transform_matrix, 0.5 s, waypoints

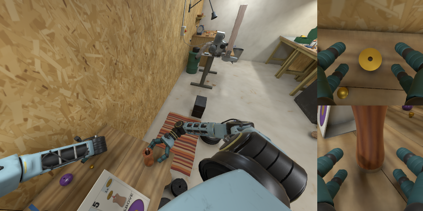R 340 -184 42, -6 96 -29, 100 7 0, 75, tips 19 -46 131, 19 45 131, -19 45 132, -19 -45 131. L 570 121 73, 58 39 -72, 55 -83 0, 69, tips 19 43 131, 19 -43 131, -19 -42 131, -19 42 131. Base. Camera 121 -51 663, 59 -43 -68, -59 -81 0
right matrix: -0.019 0.998 -0.064 0.340 0.288 0.067 0.955 -0.184 0.958 0.000 -0.288 0.042; gripper: 0.075; thumb: 0.019 -0.046 0.131; index: 0.019 0.045 0.131; middle: -0.019 0.045 0.132; ring: -0.019 -0.045 0.131
left matrix: 0.598 0.555 0.579 0.570 0.396 -0.832 0.388 0.121 0.697 -0.003 -0.717 0.073; gripper: 0.069; thumb: 0.019 0.043 0.131; index: 0.019 -0.043 0.131; middle: -0.019 -0.042 0.131; ring: -0.019 0.042 0.131
base: 0.000 0.000 0.000

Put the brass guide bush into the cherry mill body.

right middle: -0.019 0.045 0.131
left matrix: 0.602 0.554 0.575 0.591 0.401 -0.832 0.383 0.134 0.691 0.000 -0.723 0.028; gripper: 0.053; thumb: 0.019 0.037 0.131; index: 0.019 -0.036 0.131; middle: -0.019 -0.035 0.131; ring: -0.019 0.036 0.131
